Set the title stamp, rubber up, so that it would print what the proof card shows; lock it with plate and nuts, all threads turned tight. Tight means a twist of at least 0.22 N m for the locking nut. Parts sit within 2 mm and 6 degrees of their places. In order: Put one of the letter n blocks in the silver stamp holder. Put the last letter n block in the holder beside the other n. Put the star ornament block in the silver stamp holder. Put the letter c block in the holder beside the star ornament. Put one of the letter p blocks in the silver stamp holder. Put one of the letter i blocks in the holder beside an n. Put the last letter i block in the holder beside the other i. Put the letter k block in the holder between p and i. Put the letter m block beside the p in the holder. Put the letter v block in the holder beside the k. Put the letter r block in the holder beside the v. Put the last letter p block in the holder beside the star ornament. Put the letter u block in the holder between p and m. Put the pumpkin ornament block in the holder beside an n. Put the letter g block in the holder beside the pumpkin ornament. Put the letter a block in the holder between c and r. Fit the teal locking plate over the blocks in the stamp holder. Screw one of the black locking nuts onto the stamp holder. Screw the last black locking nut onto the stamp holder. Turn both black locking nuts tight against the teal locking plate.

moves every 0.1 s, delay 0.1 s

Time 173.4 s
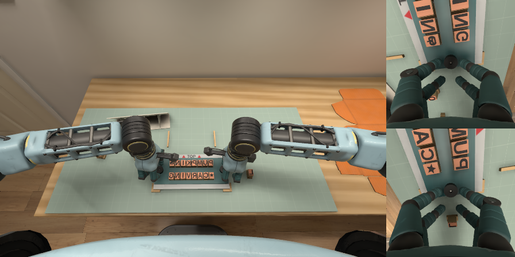C557 R532641301500600500503500600029t518478631i519523631m481519630r481481630e605573280 L469641301500600500496500400028t519522631i519477632m481482630r481518629e398574276 E500557

R496500510500429500500e493488512 L504499489501429500500m500497501r500503501
R494500509500429500500e492490512 L506500490500430500500
R493500508500430500500e492490512 L508500491500430500500
R491500505500429501500e490489513 L510500492500430500500
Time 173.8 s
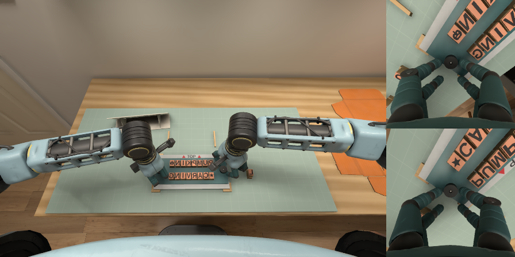C557 R531642304500600499429501571029t518478631i519523631m481522631r481478631e603569284 L471641297500600500570500429029t519523631i519477632m481478631r481522631e398579273 E500557

R490500504500433500500 L510501494501433500500
R493500502501452500500 L507501496501451500500
R496500500500474500500
L502500499500490500500
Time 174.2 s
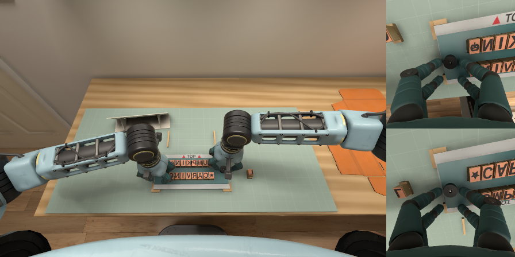C557 R528642306500600500401500511029t518478631i519523631m481522631r481478631e599566288 L473642296500600500599500489029t519523631i519477632m481478631r481522631e401585271 E500557

hold
hold
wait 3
L498500498
hold
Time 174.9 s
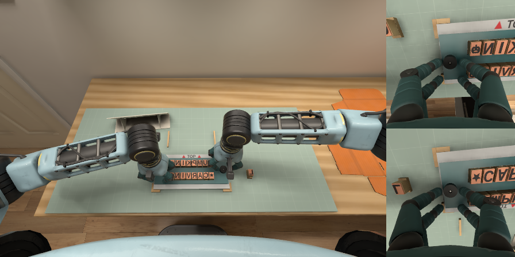C557 R528642305500600499400500506029t518478631i519523631m481522631r481478631e599566288 L474642296500600500600500494029t519523631i519477632m481478631r481522631e401585271 E500557

hold
hold
hold
R500499499501500500500t501505500i500494500m500496500r500504500 Lt500495500i500506499m500505500r500496500
R501499499501501500500 L501499500500501500500
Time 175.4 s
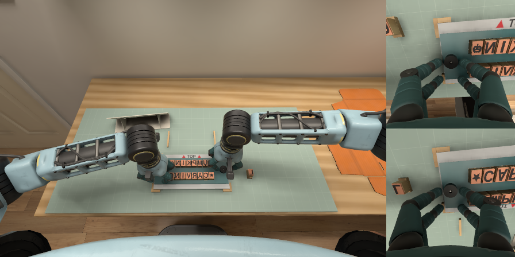C557 R528642305500600499400500506028t518478631i519522631m481522631r481478631e599566288 L473642295500600500600500494029t519523631i519477631m481478631r481522631e401585270 E500557

R501499499501503500500t500505500r500504500 L500499500500503500500t500495500e500496504
R501500499500507500500t500499500i500499500m500496501r500504501 L499499500500507500500t500501500i500505500m500505500r500496500
R503500499500515500500m500496500r500504500 L498500500500515500500t500501500i500499500r500496500
R504500498500526500500t500503499i500495498m500499499r500501499 L496500500500526500500r500496500
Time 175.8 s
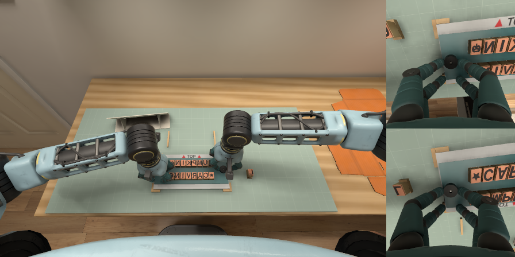C557 R528642306500600500401500511023t519481631i519519632m481517631r481483631e599566288 L473642296500600500599500489022t519520631i519481631m481484631r481517631e401584271 E500557

R507500497500541500500t500508498i500489496m500494497r500506497 L494500501500541500500t500494499i500506498m500504498r500496499
R509499495500554500500t500512496i500483494m500489495r500512495 L492499503500554500500t500490497i500514495m500510496r500491496
R509500493500563500500t500512496i500482493m500487495r500513495 L492500505500563500500t500487495i500518493m500514493r500487494
R508499492500567500500i500481493e509508489 L492499507500567500500t500489496m500511495e494482509
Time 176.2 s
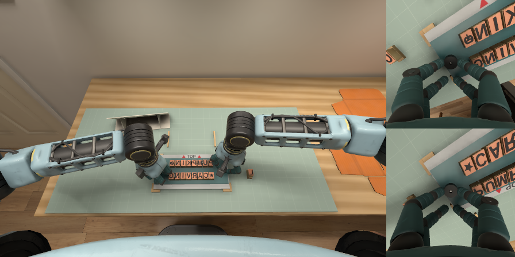C557 R530642305500600500417500556019t518483631i519518631m481510628r481491628e601568285 L471642296500600500583500444019t519518631i519482631m481491629r481511629e399581272 E500557

R506499490500568500500e507508489 L494499508500568500500t500489496i500517494m500507497r500493497e496482511
R504499489500568500500i500482493e506509490 L495499509500568500500
R502500489500568500500e505511490 L498499510500568500500
R501499488500568500500e503512490 L500499510500568500500
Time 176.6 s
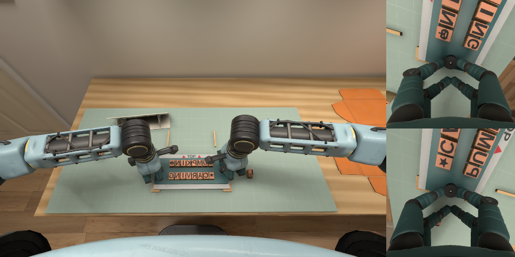C557 R532642302500600500480500598019t518483631i519518631m481506627r481494627e604571282 L469642299500600500520500402019t519517631i519482631m481495627r481507627e398576275 E500557

R498499489501568500500e501513491 L502499510500568500500
R497499489500569500500e499514491 L504499510500568500500
R494499490500569500500e497516492 L506499509500568500500
R493500491500568500500e495516493 L507499507500568500500
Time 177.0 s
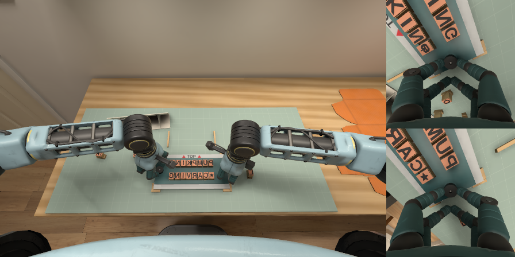C557 R532642298500600500555500583019t518483631i519518631m481506627r481494627e605575279 L470642303500600500445500417019t519517631i519483631m481495627r481507627e399572279 E500557

R491500493500568500500e493516495 L509499506500568500500
R491499495501565500500 L509499504500565500500
R494499496500547500500 L507499502500547500500
hold
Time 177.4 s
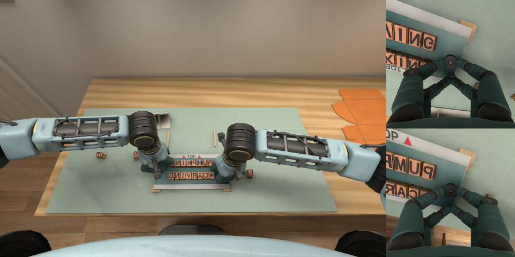C557 R529642296500600500597500523019t518483631i519518631m481506627r481494627e602581277 L473642305500600500403500478019t519517631i519482631m481495627r481507627e401569283 E500557

R499499499500510500500
hold
hold
hold
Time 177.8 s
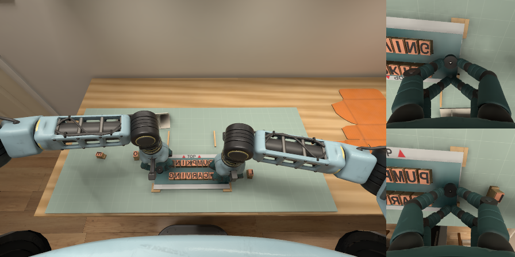C557 R528642296500600500600500508019t518482631i519517631m481506627r481494627e602582276 L473642305500600500400500492019t519517631i519482631m481495627r481507627e402568284 E500557

R502499499501491500500t500506498i500491497m500498499r500502499 L498498499500491500500t500495498i500509497m500503499r500497499
R504498499501481500500t500499500i500499500m500499500r500499500 L497497499500481500500t500499500i500499500m500499500r500499500
R506498500500463500500t500498500i500502500m500502500r500498500 L494497498500462500500t500502500i500498500m500498500r500502500
R508498502500447500500t500496500i500504500m500504500r500496500 L492498496500447500500t500504500i500496500m500496500r500504500
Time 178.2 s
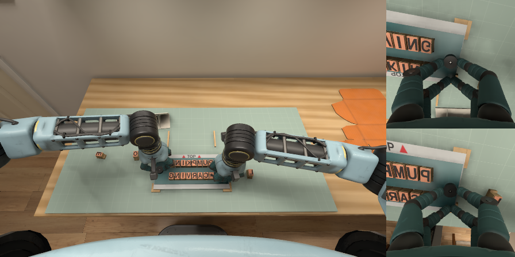C557 R529642296500600500599500517020t518481631i519518631m481507627r481493627e602582276 L473642305500600500401500484020t519518631i519481631m481494627r481507627e402569283 E500557

R509498505500436500500i500504499m500505500r500496500e507482507 L491499493500436500500t500504500r500504500
R508499506500431500500e506481508 L492500491500431500500i500498500m500497500
R507500508500430500500m500508502r500492502e504482509 L494500490500430500500t499500500m500492502r500507502
R505500509500430500500m500509503r500491503e502484509 L495500489500429500500m500490503r500508503
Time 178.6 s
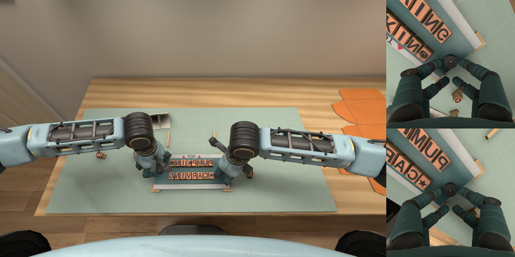C557 R531642298500600500560500580028t518477631i519522631m481511627r481489627e604577278 L470641303500600500440500420028t519522631i519478631m481490627r481511628e399571279 E500557

R503499511500429500500m500509503r500491503e500485510 L497500488500429500500m500490503r500509503
R501499511500429500500r500494502e497487510 L499500488500429500500t500501500m500493502
R498499510500429500500m500504501r500496501e495488511 L502500488500429500500t500501500r500504501
R496500509500430500500m500502501e493489512 L504500489500430500500m500497501
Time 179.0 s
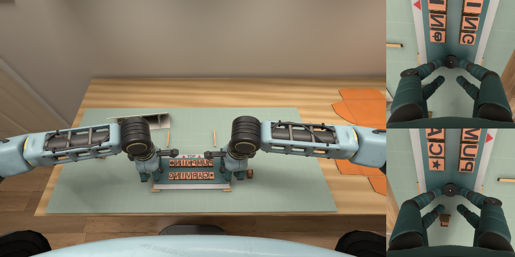C557 R532641301500600500493500600029t518477631i519522631m481520630r481480630e605572281 L469641300500600500507500400028t518522631i519478631m481481630r481519630e397575275 E500557

R494499508500429500500e492488513 L506500490500430500500r500502500
R492499507500429500500 L508500491500429500500
R491500506501429500500 L510500492500429500500e509516495
R490501504501433500500 L510501494500433500500e510516496
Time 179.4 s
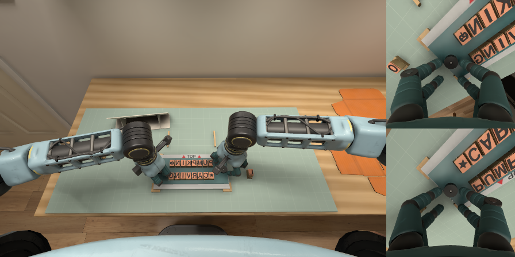C557 R530641305500600500416500555029t518477631i519523631m481522631r481478631e602568285 L471641297501600500583500445028t518523631i519478631m481478631r481522631e398580272 E500557

R493501502501452500500 L507501496500452500500
hold
L501499499500490500500
hold
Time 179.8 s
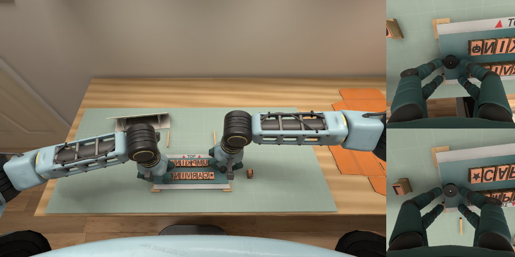C557 R528642305500600500400500507029t518477631i519523631m481522631r481478631e600566288 L473642296500600500600500493028t518523631i519478631m481478631r481522631e401584271 E500557

hold
hold
Rt500505500i500496501m500495500r500504501 Lt500496500i500505500m500505500r500496500
R500500499499501499500 L500500499501502501500
R500500499499503499500t500505500m500495500r500504500 L500500499501503501500t500496500i500505500m500505500r500496500
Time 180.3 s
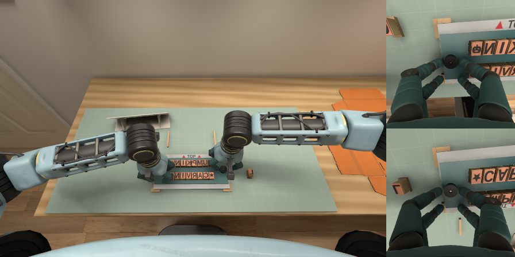C557 R528642305500600500400500506025t518480631i519521631m481520631r481480631e600566288 L473641296500600500600499494025t518521631i519480631m481480631r481521631e401584271 E500557

R501499500500506499500t500505500i500495500m500495500r500505500 L500500499500507501500i500501500m500505500r500496500
R503499499500515500500t500502499i500496499m500498499r500503499 L498500499500515500500t500501500r500496500
R504499498500526500500t500506497i500490496m500492497r500509497 L496500500500526500500t500499500i500502499m500501500r500498500
R506500497500542500500t500510496i500484494m500487495r500513495 L494500502500541500500t500496498i500509497m500506497r500495498
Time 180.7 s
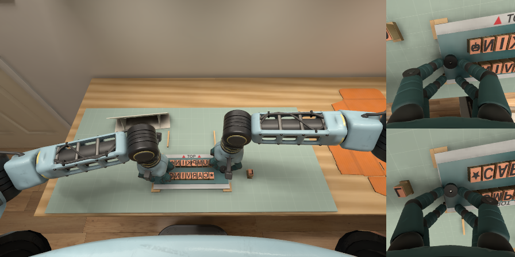C557 R529642305500600500401500516022t518482631i519519632m481515631r481484631e599566288 L473642296500600500599500483023t518520631i519480632m481485631r481516631e401584272 E500557

R508500495500555500500t500511496i500483493m500487494r500514494 L492500504500554500500t500491497i500515495m500511495r500490496
R509499493501563500500t500512496i500483494m500490496e509507489 L492499505500563500500t500489496i500519493m500515493r500486494e493482508
R508499492501566500500e509507489 L493499507500567500500r500489496
R506499491500568500500m500495498r500505498e507508490 L494499508500568500500m500507498
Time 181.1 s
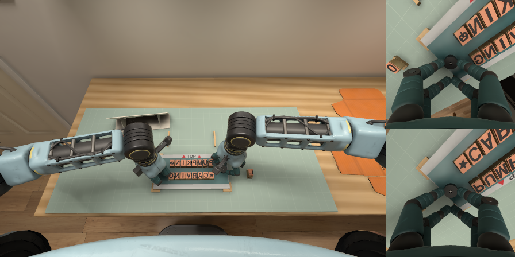C557 R531642304500600500429500570019t518483631i519518631m481506627r481494627e602569284 L471642297500600500571501430019t519518630i519482631m481495627r481507627e399580273 E500557

R504499489500568500500i500483493e506510489 L496499509499568500500m500505498r500495498
R503499489500568500500e504511490 L498499510499568500500
R501499488500568500500e503512490 L500499510500568500500
R498499489500569500500e501513491 L502499510500569500500
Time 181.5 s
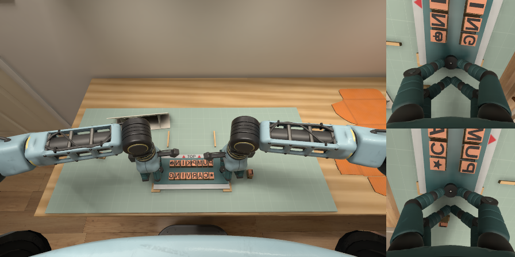C557 R532642301500600500499500600019t518483631i519518631m481506627r481494627e604572281 L469642300500600500501500400019t519518630i519483631m481495627r481507628e398575276 E500557

R497499489500569500500e499514492 L504499509500569500500
R494499490501569500500e497515493 L506499508500568500500
R493499491501568500500e495516493 L508499507500568500500
R492499493501568500500e493516494 L509499506500568500500
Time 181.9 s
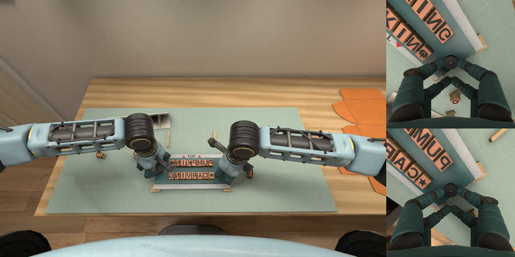C557 R531642298500600500570500571019t518483631i519518631m481506627r481494627e604576278 L471642304500600500430500429019t519518630i519483631m481495627r481507628e399571280 E500557

R491499495500565500500 L510499504500565500500
R494499496500547500500 L507499502500547500500
hold
hold
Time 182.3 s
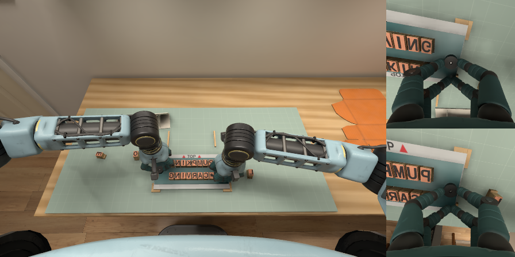C557 R529642296500600500599500517019t518483631i519518631m481506627r481494627e602582276 L473642305500600500401500483019t519518630i519483631m481495627r481507628e402568284 E500557

R500499499
hold
hold
R502498499500492500500t500506498i500491497m500497499r500503499 L499498499500492500500t500495499i500509497m500503499r500497499
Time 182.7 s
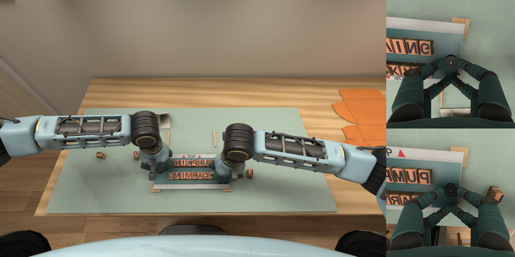C557 R528642296500600500600500509019t518483631i519518631m481506627r481494627e601582276 L474642305500600500400500492019t519518630i519483631m481495627r481507628e402568284 E500557

R504498499500481500500t500499500i500499500m500499500r500499500 L497497499500481500500t500499500i500499500m500501500r500501500
R506498501500464500500t500498500i500502500m500502500r500498500 L494497498500463500500t500502500i500498500m500498500r500502500
R508498502500448500500t500496500i500504500m500504500r500496500 L492498496500448500500t500504500i500496500m500496500r500504500
R509498504500438500500t500496500i500504500m500505500r500496500e507482507 L492499493500438500500m500496500
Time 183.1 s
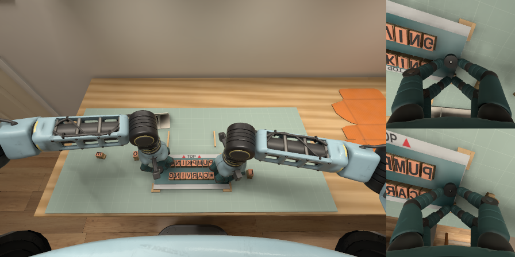C557 R529642296500600500594500534023t518480631i519519631m481507628r481492628e602581276 L472641305500600500406500466023t519520631i519481631m481494628r481509628e401569283 E500557

R508499506500433500500e506481508 L492500492500433500500
R507499508500432500500t500499500i500501500m500508502r500493502e505482508 L493500490500432500500t500499500m500490502r500507502
R505500509500432500500t500501500m500509503r500491503e502484509 L495500490500431500500t500499500i500499500m500489503r500509503
R503500510500431500500t500501500m500509503r500491503 L497500489500431500500m500489503r500509503
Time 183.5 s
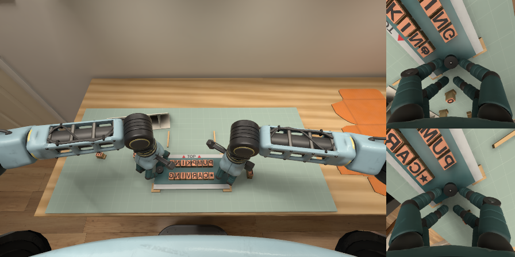C557 R532642299501600500545500589029t518477631i519522631m481514628r481487629e604575279 L470642302500600500455500411027t519522631i519478631m481487629r481514629e399572279 E500557

R501499510500431500500 L499499488500431500500t500501501e498510491
R498499510499431500500m500504501r500496501 L501500488501432500500t500501500m500496501r500504501e500511492
R497500509499435500500 L503500489501435500500e501511493
R497501506500453500500r500498500 L503501492500453500500
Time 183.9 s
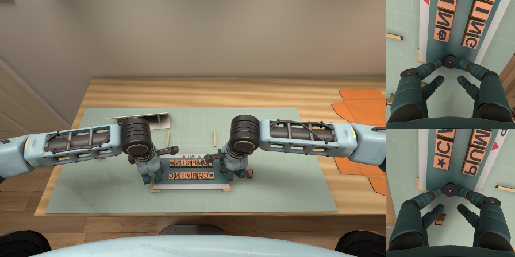C557 R532641302501600500468500595028t518478631i519522631m481521631r481479631e604571282 L469641299500600500532500405028t519522631i519478631m481479631r481521631e398575275 E500557

R499502503 L502502495500474500500m500499500
Rm500501500
hold
hold
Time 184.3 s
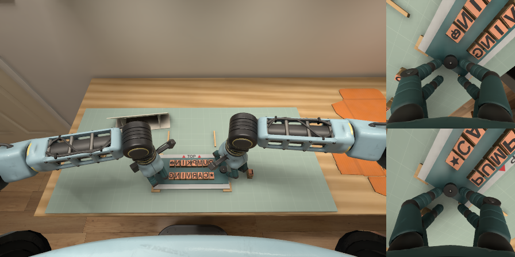C557 R532642304500600500440500580028t518478631i519522631m481522631r481478631e603569284 L470642298500600500560500420028t519522631i519478631m481478631r481522631e398578274 E500557

hold
Rt500505500i500494500m500495500r500505500 L500500499500501500500t500496500i500506500m500505500r500495500
R500500498500501501500 L499500499500502500500
R500500498500503501500t500505500 L499500499500503500500t500496500r500495500
R501500498500507500500t501500500i500499500m500495500r500505500 L499499500500506500500t500496500i500501500m500505500r500495500
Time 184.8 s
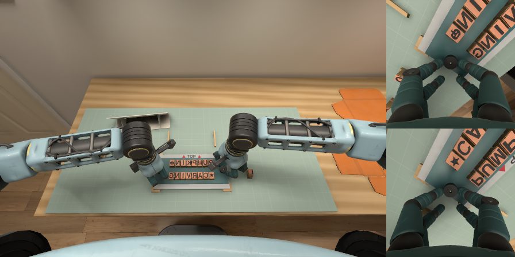C557 R532642304500600500441500580022t518481631i519519632m481519631r481481631e603569283 L470642298500600500559500419022t519519631i519481632m481482631r481518631e398578274 E500557

R501500497500515500500t500502499i500495498m500498499r500502499 L499500501500515500500t500498499i500505498m500503499r500496499
R502500495500526500500t500506497i500489496m500492497r500508497 L498500503500526500500t500494498i500512496m500509497r500491497
R502500493500540500500t500511496i500483494m500488495r500512495 L497500506500541500500t500491496i500518493m500513494r500487494
R502499490500553500500t500512496i500482493m500487495r500513495 L498499507500553500500t500490496i500518493m500512494r500488494
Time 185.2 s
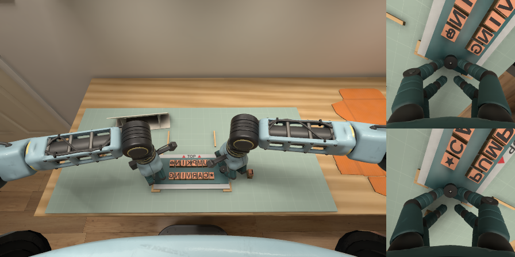C557 R532642303500600500458500591021t518482631i519518631m481513629r481487629e604570282 L470642298500600500542500409020t519518631i519482631m481488630r481512630e398577274 E500557

R501499489500561500500e503509492 L499499509500560500500t500489496i500518493m500509496r500491496
R500499488500564500500m500495498r500505498e502508493 L501499509500564500500
R498500489500565500500 L503499509500565500500
R496500489500565500500 L504499509500565500500e507488514
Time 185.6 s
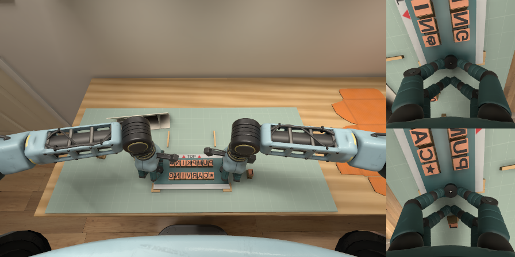C557 R532642299500600500525500597019t518483630i519518631m481506627r481494627e605573280 L469642301500600500475500403019t519518630i519483631m481494627r481506627e398574277 E500557

R494500491500565500500 L506499508500565500500e508488514
R493500492500565500500 L507499506500565500500e509489514
R491500493500566500500 L509500505500566500500e510491513
R491500495500562500500 L509500503500562500500e510492512
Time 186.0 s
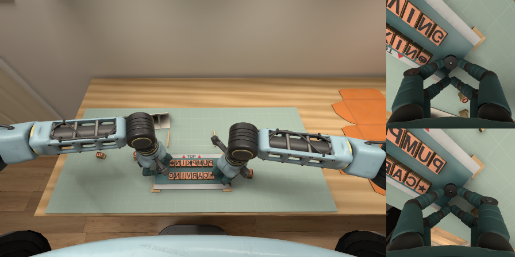C557 R530642297500600500584500554019t518483631i519518631m481506627r481494627e604578277 L471642304500600500416500446019t519518630i519483631m481494627r481506627e400570281 E500557

R494500497500545500500 L507500502500545500500
R497499498
hold
hold
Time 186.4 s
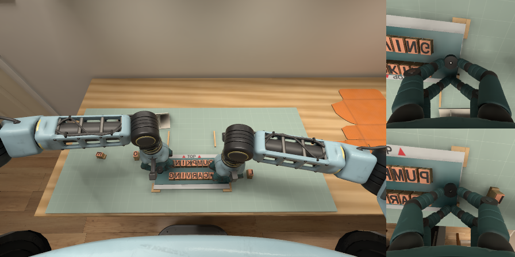C557 R528642296500600500600500510019t518482631i519518631m481506627r481494627e602582276 L473642305500600500400500491019t519518630i519483631m481494627r481506627e402568284 E500557

hold
hold
R502498499500492500500t500505498i500491497m500498499r500502499 L498498499500492501500t500495499i500509497m500503499r500497499
R503497500500482500500t500499500i500499500m500501500r500501500 L497497498500481501500t499500500i500499500m500499500r500499500
R506497501500464501500t500498500i500502500m500502500r500498500 L494497497500464501500t500502500i500498500m500498500r500502500
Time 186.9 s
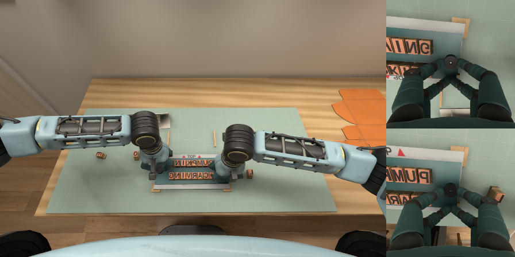C557 R528642296500600500600500509019t518482631i519518631m481506627r481494627e602582276 L473642305500600500400500491019t519518630i519483631m481494627r481506627e402568284 E500557

R508497502500448501500t500496500i500504500m500504500r500496500 L492497496500448500500t500504500i500496500m500496500r500504500
R508498504500438500500r500496500 L492498494500438500500
R508499506500433500500t500498500m500504501r500495501e505483508 L492499492501433500500e492508489
R507500508500432500500t501500500m500508502r500492502e504482509 L493500490501432500500t500499500m500493502r500508502e493508489
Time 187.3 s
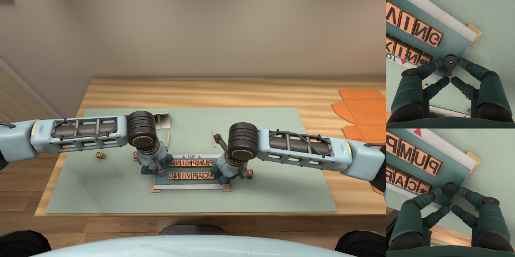C557 R530642297500600500582500558027t518478631i519521631m481510627r481491627e604579277 L471641304500600500418500443026t519522631i519479631m481490627r481509627e400570281 E500557

R505500509500431500500m500509503r500491503e502483510 L495500489500432500500t500499500m500491503r500510503e494509489
R503500510500432500500m500509503r500491503e500485510 L497500489500431500500t500500501m500491503r500510503e496510489
R501499510500431500500 L499500488500431500500t500501500m500493502r500507502e497511490
R498499510500431500500m500504501r500496501 L501500489501431500500
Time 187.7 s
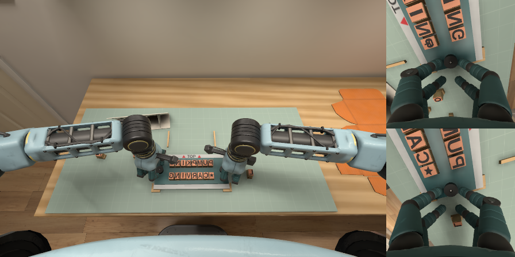C557 R532642299500600500526500596028t519478631i519522631m481517629r481483629e605573280 L469641302500600500473500404027t519521631i519478631m481484629r481516629e398573277 E500557

R497500509500435500500 L503500489500435500500m500497501r500503501
R497501506500453501500 L503501492500454500500
R499502503 L502502495500475500500r500501500
hold
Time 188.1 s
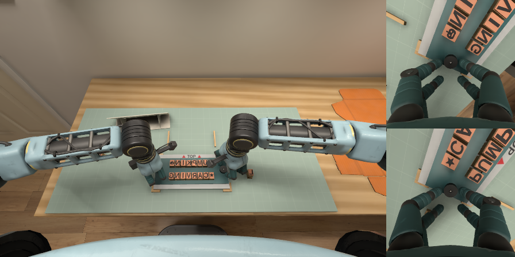C557 R532642303500600500447500585028t519478631i519522631m481521631r481479631e603570283 L470642298500600500552500415028t519522631i519478631m481478631r481522631e398577274 E500557

hold
L500500499
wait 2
Rt500504500i500495500m500496500r500504500 Lt500496500i500505500m500505500r500495500
R500500499501501499500 L500500499500501500500
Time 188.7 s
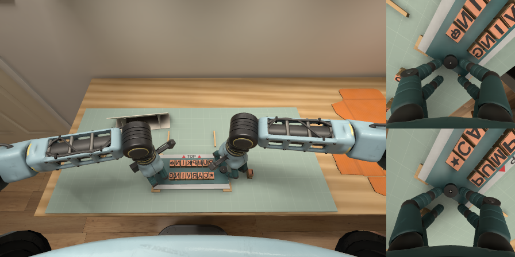C557 R532642304500600499440500580028t519478631i519522631m481522631r481478631e603570283 L470642298500600500559500419028t519522631i519478631m481478631r481522631e398578274 E500557

R500500499501503499500t500504500i500495500r500504500 L499500500500503500500t500496500i500505500m500505500
R501500498501507499500t500499500i500499499m500496500r500504500 L499500500500506500500t500496500i500501500m500505500r500495500
R502500497500515500500m500496500r500504500 L499500501500515500500t500498499i500505498m500503499r500497499
R502500495500526500500t500502500i500496499m500498500r500502500 L498500503500526500500t500494498i500511496m500508497r500492497
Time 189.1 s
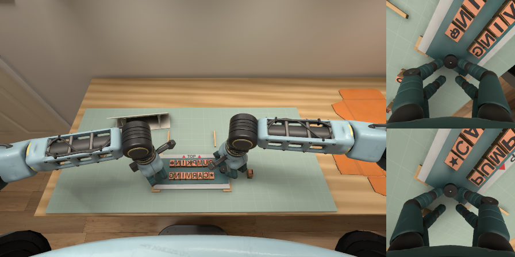C557 R532642304500600500444500583023t519480631i519519631m481517631r481483631e603570283 L470642298500600500556500417021t519519631i519481632m481484631r481516631e398578274 E500557

R502500493500540500500t500507498i500489497m500493497r500507497e503505495 L498500506500540500500t500491496i500517493m500513494r500487494
R502500490500552500500t500511497i500483495m500488495r500512495e504507493 L498500508500552500500t500490497i500517494m500513495r500488495
R502500489500560500500t500511496i500482493m500487494r500513494e503509492 L499499509500560500500t499489497i500517494r500491496
R500500488500564500500t500511496m500491496e502511491 L501499509500564500500r500495498
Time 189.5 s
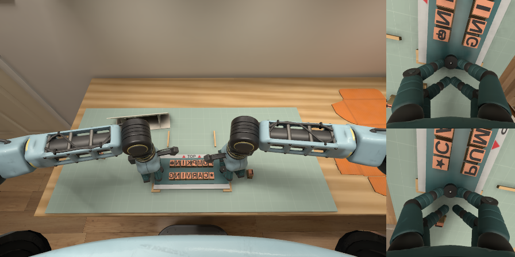C557 R532642301500600500488500599019t519482631i519518631m481509628r481491628e604571281 L469642300500600500512500401019t519518630i519483631m481494627r481507627e398576275 E500557

R498500489500565500500i500482493m500495498r500505498 L503499509500565500500
R496500489500566500500 L504500509500565500500t500490496
R494500490500565500500 L506500508500565500500e507489514
R493500491500565500500 L507500506500565500500e508489514
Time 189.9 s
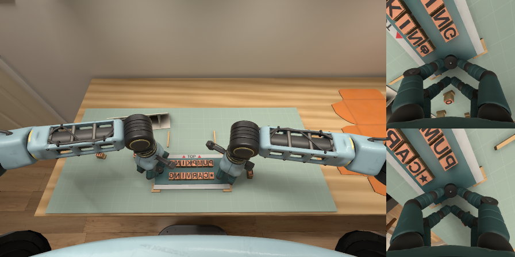C557 R532642298500600500559500581019t519483630i519518631m481506627r481494627e604576278 L470642303500600500442500419019t518518631i519483631m481494627r481507627e399572279 E500557

R492500493500565500500 L509500505500565500500e509490514
R491500495500562500500 L509500503500562500500e509491512
R493500496500545500500 L506500501500545500500
R496500498501525500500 L504500500
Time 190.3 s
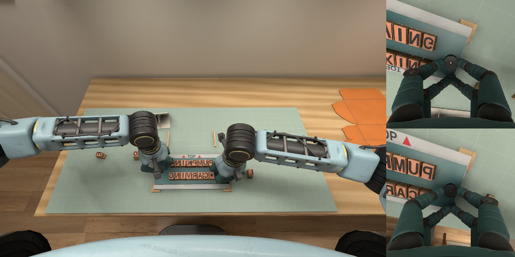C557 R529642296500600500598500522019t519483630i519518631m481506627r481494627e602581276 L473642305500600500402500478019t519518630i519483631m481494627r481507627e401569283 E500557

R499500498
hold
hold
hold
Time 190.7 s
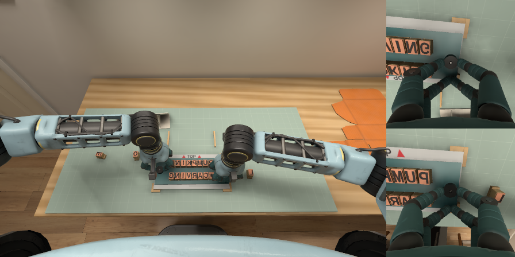C557 R528642296500600500600499508019t519482630i519517631m481506627r481494627e601583275 L473642305500600500400500491019t519518630i519483631m481494627r481507627e402568284 E500557

R502498499500491500500t500505498i500491497m500498499r500502499 L498498499500492501500t500495498i500509497m500502499r500497499
R503497499500481500500t500501500i500501500m500499500r500499500 L497497499500481501500t500499500i500499500m500499500r500499500
R506497501500463500500t500498500i500502500m500502500r500498500e506487506 L494497497501464500500t500502500i500498500m500498500r500502500
R508497502500448500500t500496500i500504500m500504500r500496500e507483507 L492497495501448500500t500504500i500496500m500496500r500504500
